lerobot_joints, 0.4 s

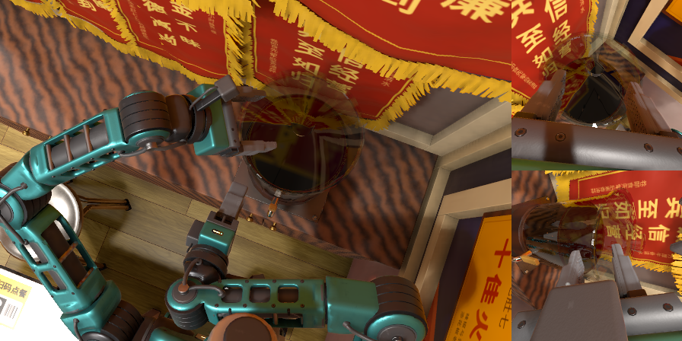R joints 132 -4 -80 106 77 -105 17, 353 95 407, 85 0 -53, 53 0 85, 38. L joints 131 44 -89 88 -55 70 -4, 477 97 493, 40 -63 -66, -84 -54 0, 75. Torso joints 272. Camera 293 28 1267, 14 6 -99, 36 -93 -1
{"right_j1.pos": 132.3, "right_j2.pos": -4.2, "right_j3.pos": -80.0, "right_j4.pos": 105.8, "right_j5.pos": 77.5, "right_j6.pos": -104.6, "right_j7.pos": 17.1, "right_grip.pos": 41, "left_j1.pos": 130.6, "left_j2.pos": 43.6, "left_j3.pos": -88.8, "left_j4.pos": 88.3, "left_j5.pos": -55.3, "left_j6.pos": 70.2, "left_j7.pos": -4.3, "left_grip.pos": 80, "t1.pos": 271.5}

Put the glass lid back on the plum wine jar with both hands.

{"done": true}
